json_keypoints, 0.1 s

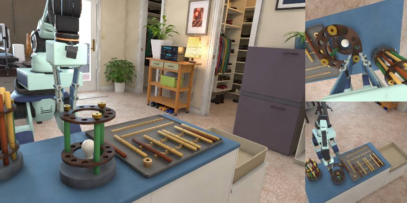R 591 -116 938, -8 0 -100, 3 -100 0, 24. Base. Camera 1233 -363 1131, -71 66 -25, 67 74 7
{"arm": {"points": [601.0, -116.3, 1058.0, 590.2, -94.2, 938.5, 591.6, -138.1, 938.3]}, "base": [0.0, 0.0, 0.000]}

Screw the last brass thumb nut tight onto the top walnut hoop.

{"arm": {"points": [601.6, -113.3, 1060.1, 592.6, -104.4, 940.3, 591.7, -124.8, 940.6]}, "base": [-0.1, 0.0, 0.000]}
